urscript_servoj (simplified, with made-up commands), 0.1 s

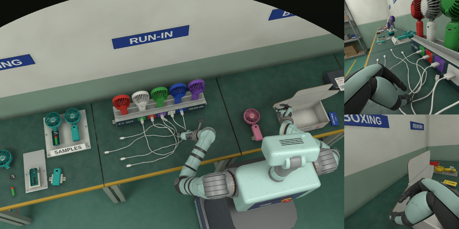R joints 8 40 -31 144 117 126 -96, 393 -248 255, 75 25 -62, 31 -95 -1, 14, tips 13 21 105, 13 58 105, 6 37 62. L joints 13 24 -34 107 107 136 -93, 422 266 91, 55 5 -84, 11 -99 1, 4, tips 12 -28 104, 13 -51 105, 5 -37 62. Torso joints 374. Base. Camera -229 516 1894, 39 -11 -91, -23 -97 2
right: servoj([0.1387, 0.7002, -0.5409, 2.5069, 2.0494, 2.1923, -1.6683])
right: rq_move(211)
right: set_thumb([0.013, 0.021, 0.105])
right: set_index([0.013, 0.058, 0.105])
right: set_middle([0.006, 0.037, 0.062])
left: servoj([0.2257, 0.4162, -0.6014, 1.8664, 1.8671, 2.3675, -1.6203])
left: rq_move(243)
left: set_thumb([0.012, -0.028, 0.104])
left: set_index([0.013, -0.051, 0.105])
left: set_middle([0.005, -0.037, 0.062])
set_torso([0.374])
set_base([0.000, 0.000, 0.0000])

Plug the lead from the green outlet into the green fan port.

right: rq_move(210)
right: set_middle([0.006, 0.037, 0.061])
left: servoj([0.3216, 0.3428, -0.5644, 1.6839, 1.8271, 2.4487, -1.6267])
left: rq_move(236)
left: set_thumb([0.012, -0.026, 0.104])
left: set_index([0.013, -0.053, 0.105])
